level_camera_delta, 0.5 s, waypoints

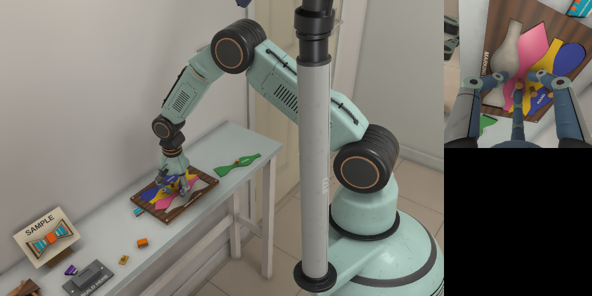R -188 897 992, -2 100 1, -63 -2 78, 37, tips 0 -26 146, 23 13 146, -23 13 146. Base. Camera 927, -3 60 80, 100 5 0

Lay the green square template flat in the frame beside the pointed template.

R518470513500510499499t500500500i500500500m500500500
